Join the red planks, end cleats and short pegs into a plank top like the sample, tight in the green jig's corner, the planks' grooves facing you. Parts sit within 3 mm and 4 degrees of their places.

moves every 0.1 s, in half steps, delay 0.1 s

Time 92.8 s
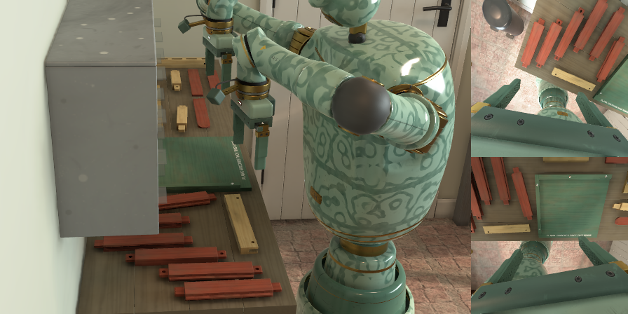C526 R494647655499600500466499594110e491617724 L511652563500600499466501594110e551599504

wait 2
Re502496501 L500502500e500498500
R500502500e505492503 Le500494500
Re508488505 Le500490500
Re510484507 Le500490500
Re510480507 Le500488500
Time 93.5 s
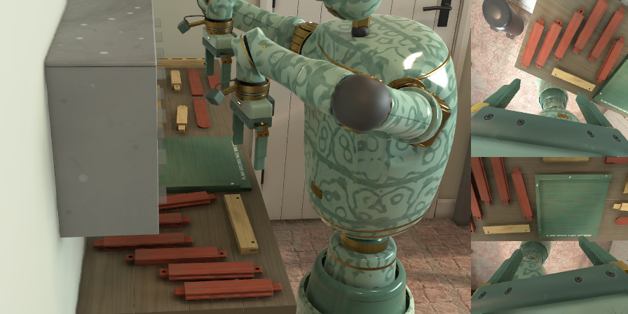C526 R494647655499600500466500594110e492615724 L511652563500600499466501594110e551598504

Re510480507 Le502486501
Re510480507 Le502486501
R502500501e510482507 L502500501e502488501
Re510480507 Le502486501
Re508480505 Le503486499
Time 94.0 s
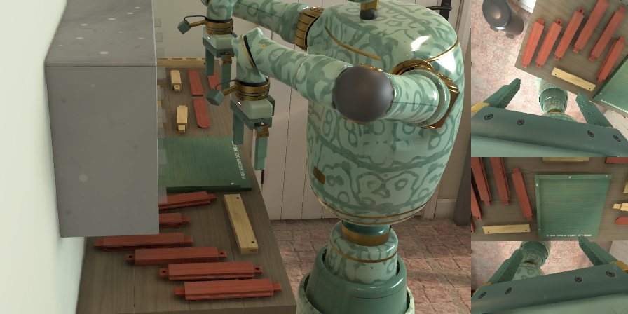C526 R494647655500600500466500594110e494610726 L511652563500600499466501594110e551594504

R502498501e507486504 L502498501e503488499
Re504490501 Le501494498
L500496500
hold
hold
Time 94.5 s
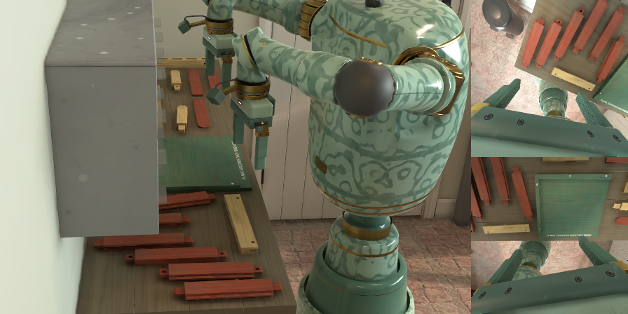C526 R494647655500600500466500594110e496606727 L511652563500600499466501594110e552592504

hold
hold
hold
B500496495
B500487484
B499477472
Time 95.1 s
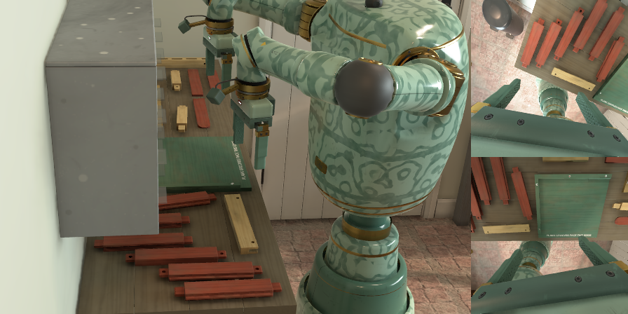C526 R494647656499600500467500594110e497606731 L510652564500600500467500595110e549592507

B498468461
B498460452
B497454444
B496450439
B496447435
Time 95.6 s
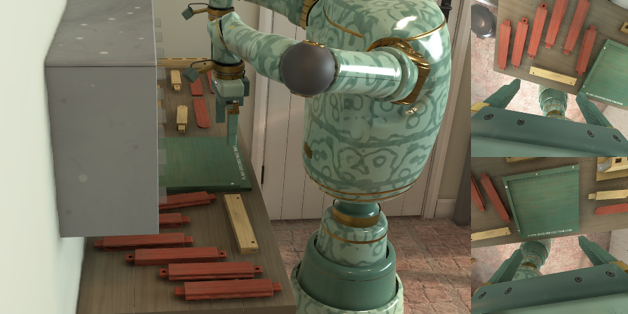C526 R495647687500600500481500598110e508606758 L497652594500600499481501598110e529592530

B496447435
B497449438
L502500497 B497452443
B497457448
B498465457
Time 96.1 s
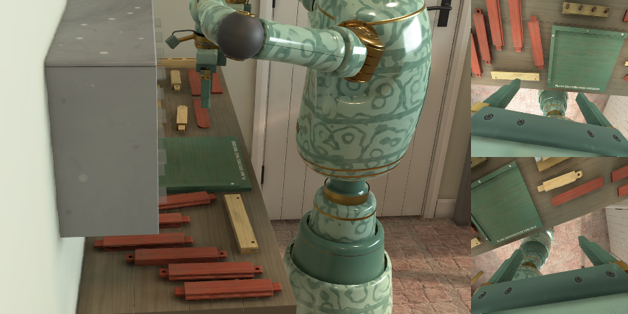C526 R506647736500600500504500600110e535606801 L486652644500600499505501600110e502592574

B499474467
B500483480
B500493491
hold
hold
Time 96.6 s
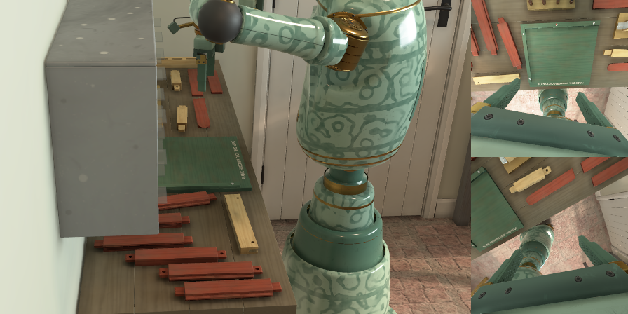C526 R515647756499600500515500599110e550606818 L486652667500600499515501599110e494592596

hold
hold
hold
hold
hold
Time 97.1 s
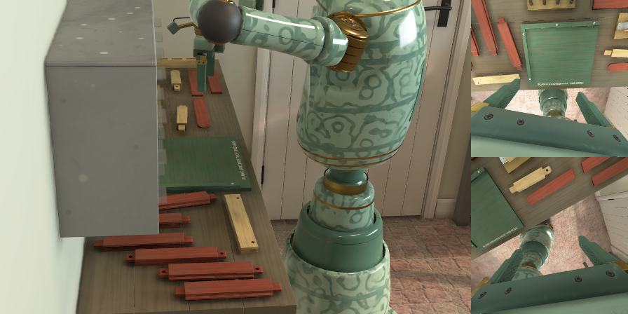C526 R515647756500600500515500599110e550606818 L486652666500600499515501599110e494592595

L508516484500510500496
L516536465500524500487
L525558440500540500500
L531574423500550500491
L535584413500556500500
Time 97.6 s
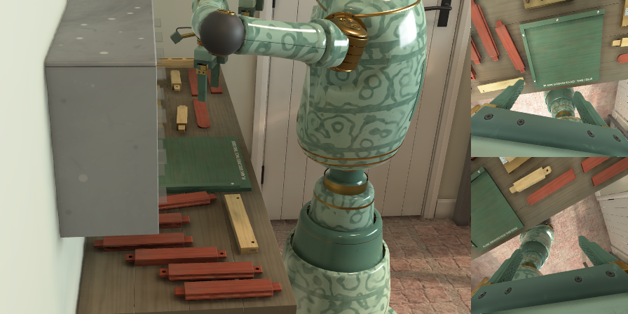C526 R514647756500600500515500599110e550606818 L488659659500600499531501595097e496598588

L536586411502558501490
L538586413500558500500
L538586413500558500491
L538586413499558502500
L537584414499558502491
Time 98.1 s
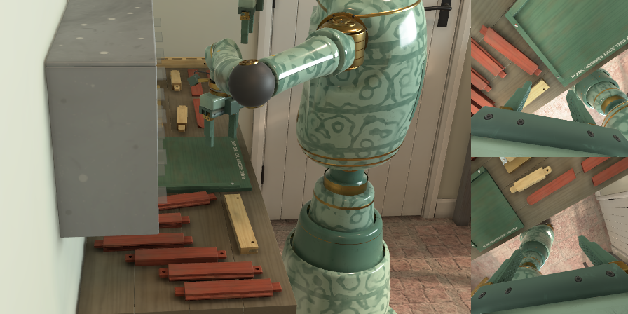C526 R514647755500600500515500599110e550606818 L497683636500600500575500566069e513616566

L535584413499558502500
L533580416500554500496
L528566432500544500500
L519544453499532502500
L511522476499518502500
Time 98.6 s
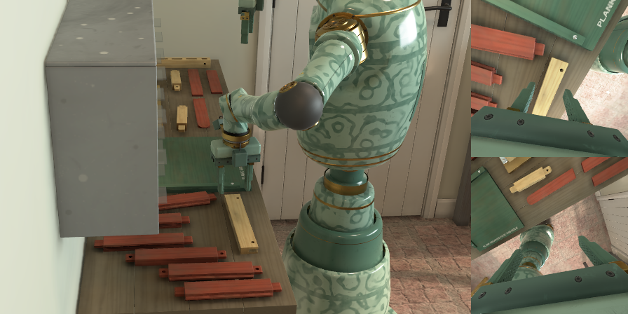C526 R515647755500600500515500599110e550606818 L506704614500600500597500524056e534621554

L503506492
hold
hold
hold
hold
L503512495
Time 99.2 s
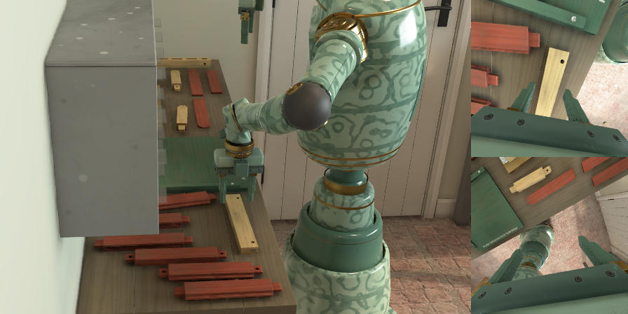C526 R515647755500600500515500599110e550606818 L507707611500600500599500516056e537620553

L505524492
L505530492499500497500
L503530495
L503530499500500500500
L502526501
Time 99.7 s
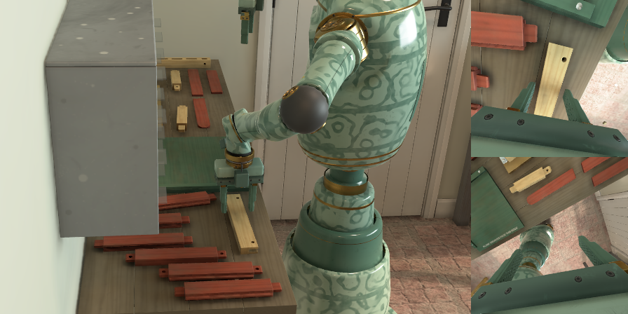C526 R514647755500600500515500599110e550606818 L508714610501600499599499516056e536622554

L502514501
L500504500500500500472
hold
hold
hold
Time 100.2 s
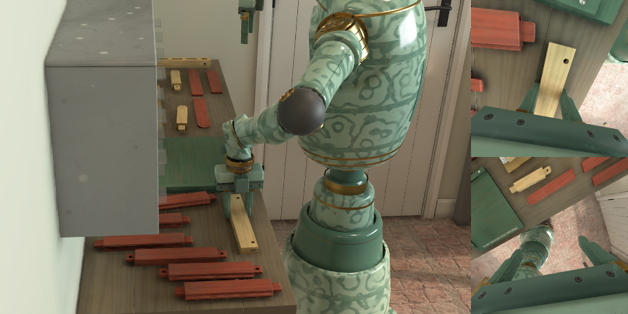C526 R515647755500600500515500599110e550606818 L508716610501600499599499516039e534624555

L500494500
L500474500
L496454502500496500500
L482450520500478500500
L467458540500458500500
L454476556500444500500
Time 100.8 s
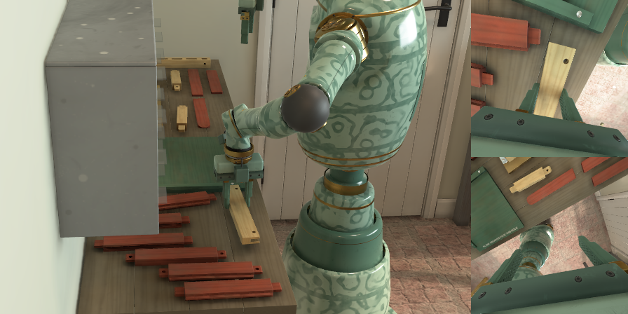C526 R515647755499600500515500599110e550606818 L507709611501600500597499523039e535621554

L448492562500436500500e424516539
L447500563500434500500
L448498562500434500500
L450498563500436500500
L450500563500436500500
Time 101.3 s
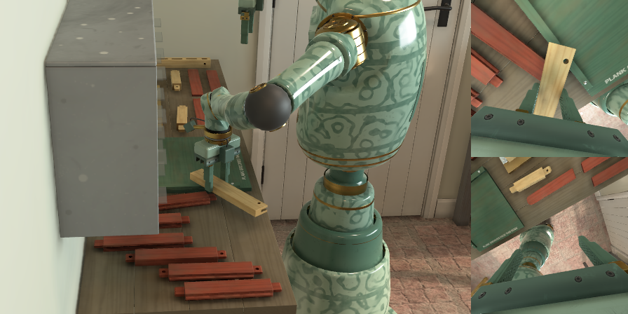C526 R514647755500600500515500599110e550607818 L494706627501600500569500572039e517626564

L447500563500434500500
L447498563502434501500
L448498562502436501500
L453500558500438500500
L462500547500450500500
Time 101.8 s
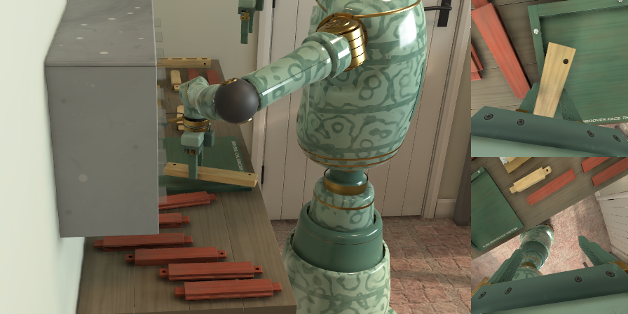C526 R514647755500600500515500599110e550607818 L480706644500600500517500599039e503629580

L474498533502466501500
L485498516502482501500
hold
hold
hold
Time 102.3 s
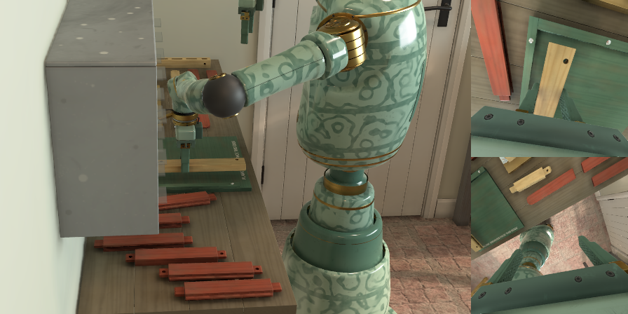C526 R514647755500600500515500599110e550607818 L473706652500600500489500599039e497629588

hold
hold
L502518494497500501500
L500538488
L492538490
L484526492
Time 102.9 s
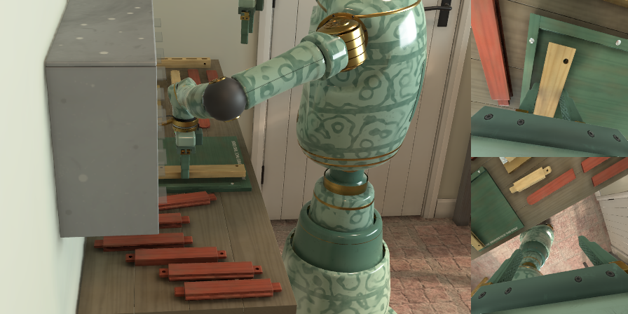C526 R514647755500600500515500599110e550607818 L473712650500600499489501599039e498631588

L477512495
L476504496
L483502496
L492502497
L492502497499500502500
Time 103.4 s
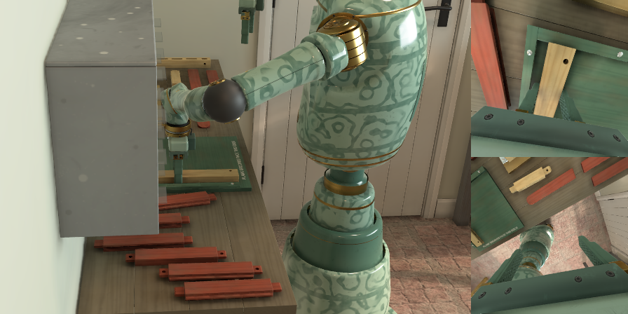C526 R515647755499600500515500599110e550607818 L469714650501600499489501599040e498633589

hold
L492502497499500502510
L493502496499500502507
L498502499
hold
L502494501
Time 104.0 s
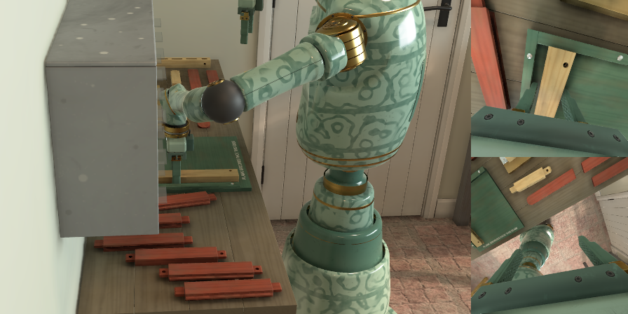C526 R514647755500600500515500599110e550607818 L468714649500600499489501599046e497633589

L500472500
L502450497
L506452483
L511468464500500500503
L519484431
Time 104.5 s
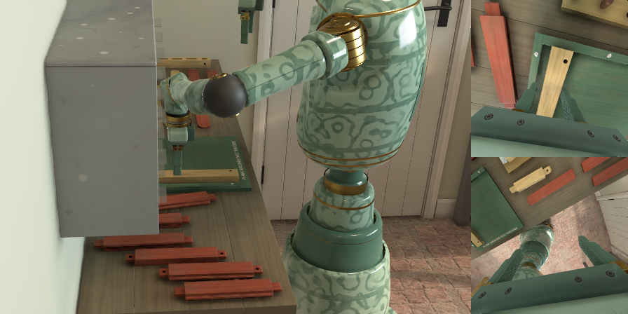C526 R514647756500600500515500599110e550607818 L469705647500600499489501599046e498629587

L527492400
L532496385
L532496382
L532500382
L532504382
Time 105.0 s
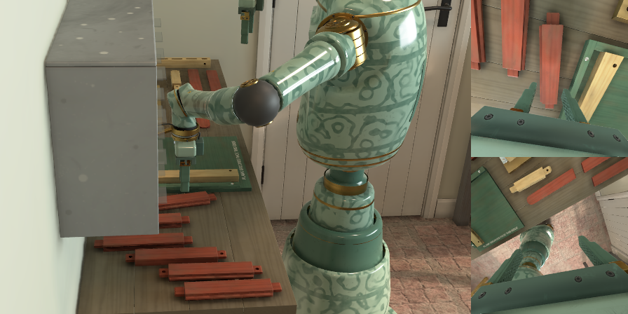C526 R515647755500600500515500599110e550607818 L476704620500600499489501599049e514625567

L532506382500500500500
L532506382
L532506382
L532506382
L530506384
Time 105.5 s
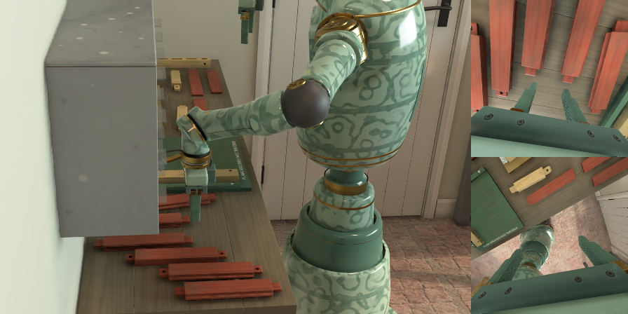C526 R515647755500600500515500599110e550607818 L484705588500600500489500599049e536619553

L530508388
L526506409
L517502437
L509500468
hold
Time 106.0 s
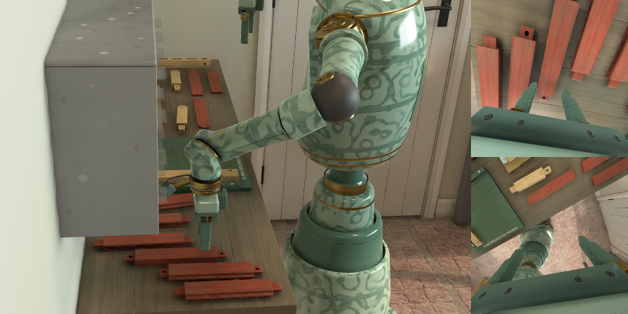C526 R515647755500600500515500599110e550607818 L490707565500600500489500599049e549614550

L500500500
hold
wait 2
L499520502
L498540503
L499546502498500499500
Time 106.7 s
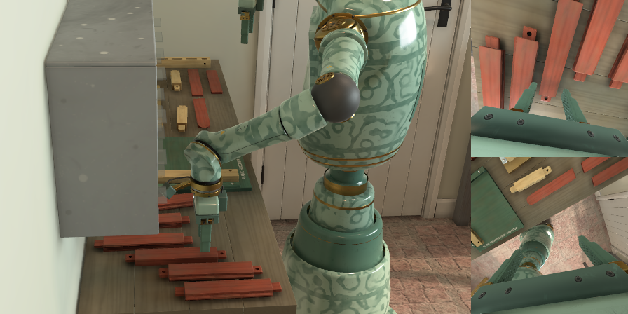C526 R515647755499600500515500599110e550607818 L490708565500600500489500599049e548614550

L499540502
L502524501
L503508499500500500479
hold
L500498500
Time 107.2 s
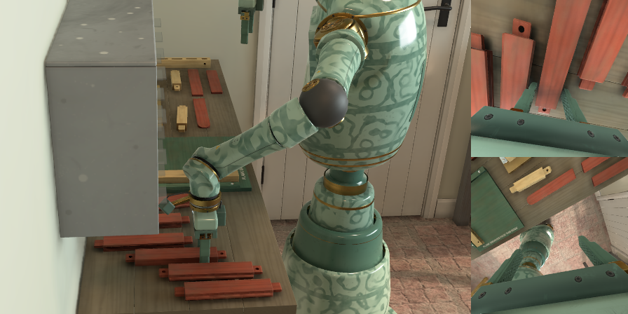C526 R514647755500600500515500599110e550607818 L490717565501600499489501599048e544617551

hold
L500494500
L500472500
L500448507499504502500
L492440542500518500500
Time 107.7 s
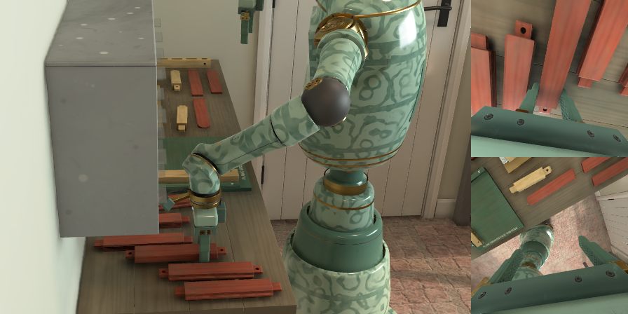C526 R514647755500600500515500599110e550607818 L489713565501600499489501599040e545616550

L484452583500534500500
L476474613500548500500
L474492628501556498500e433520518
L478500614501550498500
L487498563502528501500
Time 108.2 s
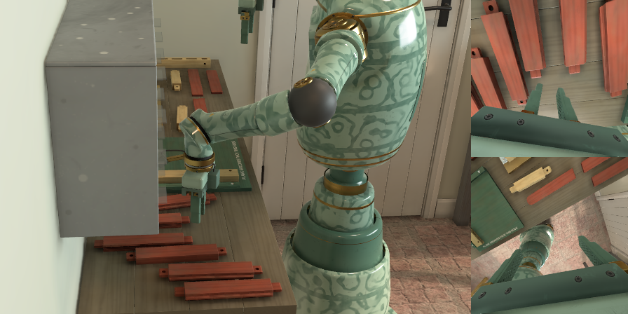C526 R514647755500600500515500599110e550606818 L484705590500600499527501596028e539618552

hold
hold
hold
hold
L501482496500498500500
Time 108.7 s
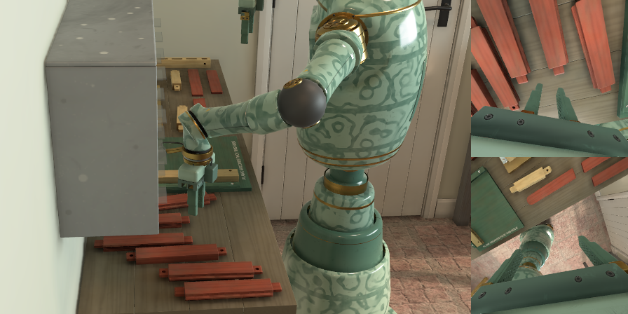C526 R514647755500600500515500599110e550606818 L484705595500600500534500594028e534619554

L504470483500492500510
L513486451500474500500
L519510419500458500512
L522522400500448500500
L521524402502448501504
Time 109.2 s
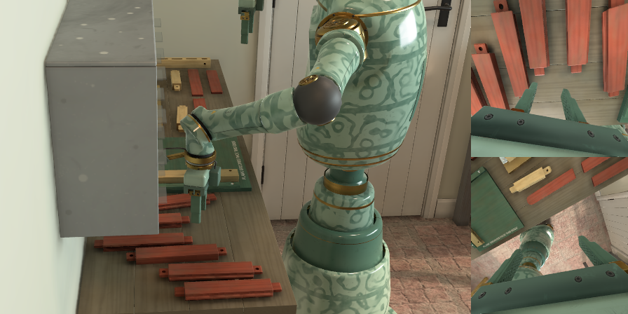C526 R515647755500600500515500599110e550606818 L486703583500600500513500599048e541616552

L517518423500460500500
L512512448500474500500
L506506473500486500500
L504502491
hold
